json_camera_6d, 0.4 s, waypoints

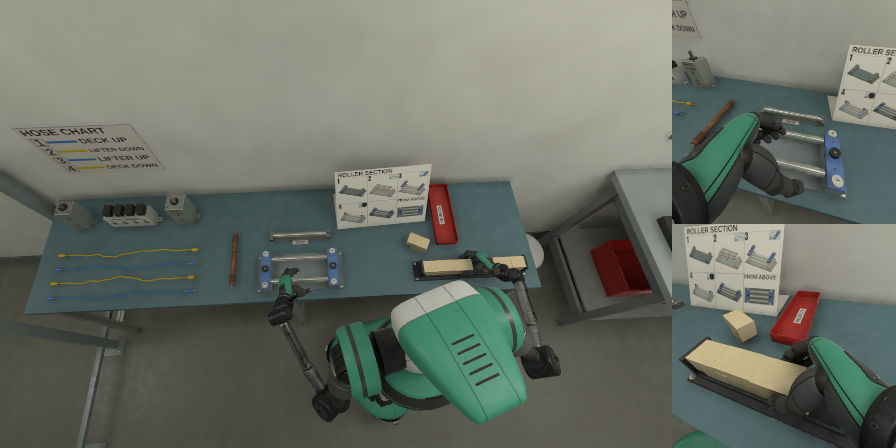R 557 181 1515, -63 37 69, -10 -91 40, 48, tips 15 14 125, 21 77 126, 4 77 126, -12 76 122, -28 72 109. L -133 221 1347, 51 3 86, 54 76 -35, 76, tips 15 -1 125, 21 -92 126, 4 -93 125, -12 -93 122, -28 -94 107. Base. Camera 1511, 1 -41 -91
{"right": {"position": [0.557, 0.181, 1.515], "rotation": [-0.773, -0.183, -0.607, -0.099, -0.911, 0.400], "gripper": 0.048, "thumb": [0.015, 0.014, 0.125], "index": [0.021, 0.077, 0.126], "middle": [0.004, 0.077, 0.126], "ring": [-0.012, 0.076, 0.122], "little": [-0.028, 0.072, 0.109]}, "left": {"position": [-0.133, 0.221, 1.347], "rotation": [0.666, -0.645, -0.375, 0.545, 0.764, -0.346], "gripper": 0.076, "thumb": [0.015, -0.001, 0.125], "index": [0.021, -0.092, 0.126], "middle": [0.004, -0.093, 0.125], "ring": [-0.012, -0.093, 0.122], "little": [-0.028, -0.094, 0.107]}, "base": [0.000, 0.000, 0.000]}

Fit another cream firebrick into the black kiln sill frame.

{"right": {"position": [0.555, 0.182, 1.515], "rotation": [-0.764, -0.194, -0.616, -0.094, -0.910, 0.403], "gripper": 0.058, "thumb": [0.015, 0.011, 0.125], "index": [0.021, 0.083, 0.125], "middle": [0.004, 0.083, 0.126], "ring": [-0.012, 0.083, 0.122], "little": [-0.028, 0.085, 0.109]}, "left": {"position": [-0.133, 0.221, 1.347], "rotation": [0.665, -0.646, -0.373, 0.545, 0.762, -0.349], "gripper": 0.076, "thumb": [0.015, -0.001, 0.124], "index": [0.021, -0.093, 0.126], "middle": [0.004, -0.093, 0.125], "ring": [-0.013, -0.094, 0.122], "little": [-0.028, -0.094, 0.108]}, "base": [0.000, 0.000, 0.000]}
